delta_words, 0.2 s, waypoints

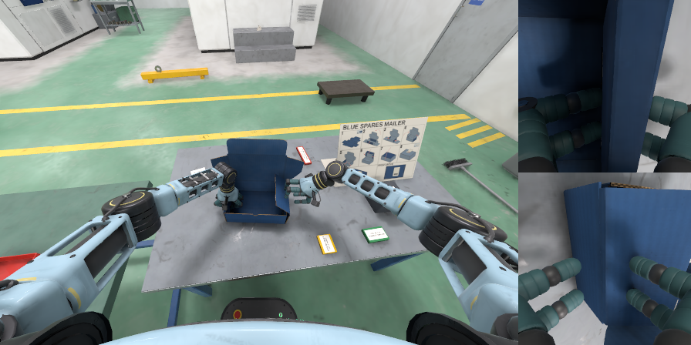R 124 616 387, -67 74 2, -74 -67 3, 42, tips 19 -28 114, 19 30 116, -19 30 116, -19 -29 115. L -133 704 393, -4 100 -4, -100 -4 2, 4, tips 19 13 107, 19 -7 108, -19 -8 108, -19 12 107. Base. Head 0 50. Camera 706, 0 77 64, 100 0 0

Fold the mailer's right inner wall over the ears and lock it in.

R left 26 down 9 tipnear 1 close 33t500512493i500479490m500480490r500520490 L left 3 down 9 near 2 tipnear 2 close 4t500493495i500511490m500512489r500490492 B500500500
